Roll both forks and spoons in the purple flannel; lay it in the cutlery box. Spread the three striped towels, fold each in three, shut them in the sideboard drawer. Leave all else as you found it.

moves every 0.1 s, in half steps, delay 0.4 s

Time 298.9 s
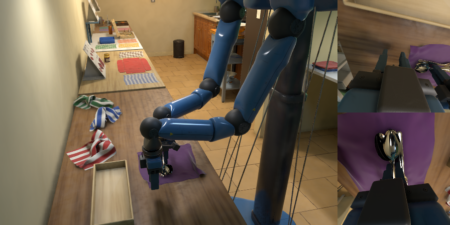C525 R491684508499600500403499476012e547619565 L483671456500600500481500598035e560619477

R496468509500518500500 L492500517
R490478513500532500500 L494500518
R487484518498536499500 L494500518
R482486521498538499500 L492500517
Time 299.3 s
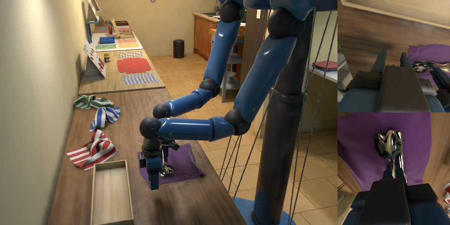C525 R491680508499600500403499476018e547619565 L483671457500600500481500598042e560619477

R478488523501538498500 L494500515
R474490525500536500500 L495502516
R472492527500538500500 L495502516
R474494525500538500500 L494500515
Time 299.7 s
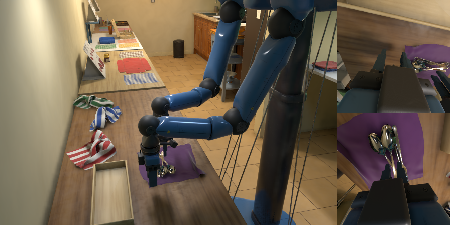C525 R488674512499600499400499500019e547619567 L481671461500600500481500598042e559619479

R473496522500536500500 L495500516
R472498521500536500500 L495502516
R474498518502538501500 L495504516
R478500516502538501500 L495502516
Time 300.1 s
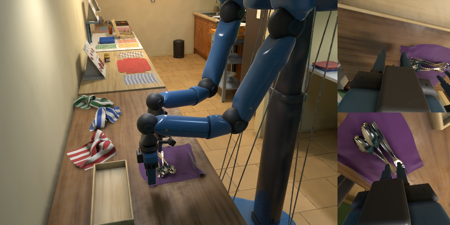C525 R483673517500600500403500526019e545619568 L480672465500600500481500598042e558619479

R479502514500538500500 L497502518
R476502515500538500500 L496504519
R476504515500536500500 L496506519
R476506515500536500500 L495508516
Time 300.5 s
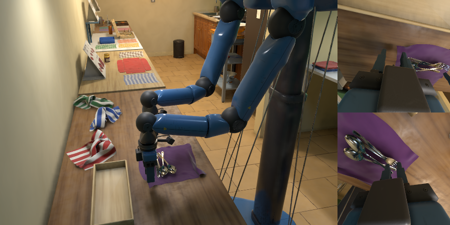C525 R477672521500600500415500552019e542618569 L479672468500600500481500598042e558618480

R476506512500538500500 L495508516
R477508510500538500500 L496508519
R476510512500536500500 L496510519
R476510512500536500500 L497510518
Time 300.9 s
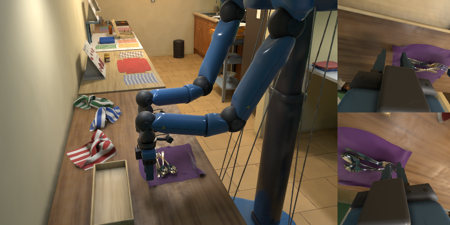C525 R472673525500600500434500575019e539617569 L478673472500600500481500598042e557618482

R478510509500534500500 L497508518
R481510506499528502500 L496508515
R488508503499520502500 L498506509
R493504502500512500500 L501502506
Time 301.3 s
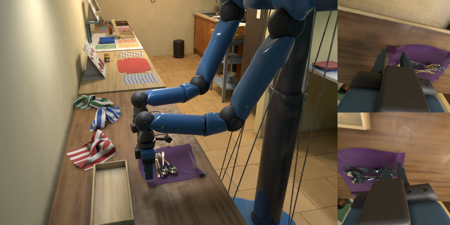C525 R467675528500600500458500591019e535615569 L477676476500600500481500598042e556618483

L500500503
R500500500
hold
hold
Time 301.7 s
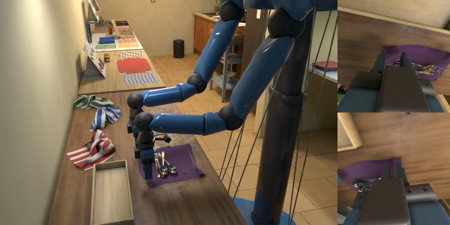C525 R463677529500600500479500598019e532613568 L476677479500600500481500598042e556618484

R500500503500500500522 L502498501500504500488
R499500504 L502498504500508500500
R498498506 L505496506500516500500
R498498509 L506494509500526500500
R499500512 L507492510500532500500
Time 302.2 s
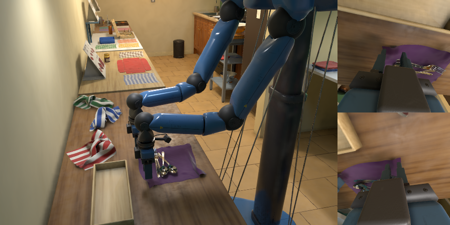C525 R462678529500600500481500598019e532613568 L476677480500600500481500598042e556618484

R498500513 L509492512500536500500
R498500513 L509494514500536500500
R499500512 L509494514500536500500
R500500510 L509494514500536500500
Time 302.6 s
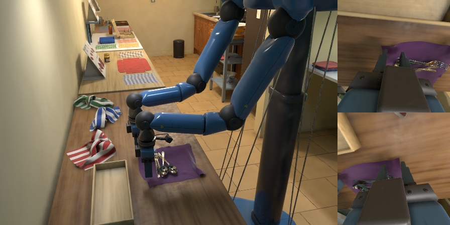C525 R462677531500600500481500598041e532613569 L477676481500600500497500600030e557618485

R500498510 L509496514500536500500
R498498509 L509496514500536500500
R498500509 L512498514500538500500
R498500509 L511500516500538500500
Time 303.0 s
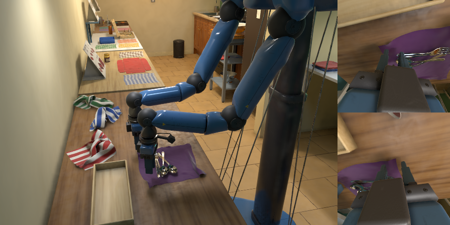C525 R461678534500600500481500598041e532614570 L479675484500600500525500597030e559619486

R498498506 L511500516500536500500
R498498506 L512498517500536500500
R498500506 L512498517500536500500
R500500507 L511500518500536500500
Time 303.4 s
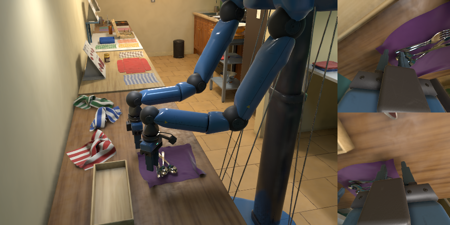C525 R461678535500600500481500598041e532614571 L481674487500600500548500588030e561620487

R501500506 L511502518500536500500
R499500504 L512500517500536500500
R499500504 L512500517500538500500
R499498504 L513502520500538500500
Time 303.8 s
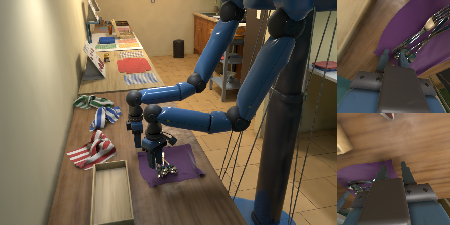C525 R461677537500600500481500598041e532614572 L483674491500600500571500570030e563621488

R499498504 L514502521500536500500
R499500504 L513500520500536500500
L513500520500536500500
R500500503 L514502518500532500500
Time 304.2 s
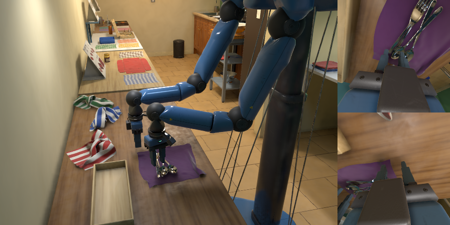C525 R461678538500600500481500598041e532615572 L486675495500600500588500547030e566622489

L511502516500528500500
L507502510501520498500
L505500506501510498500
L502500504500504500500
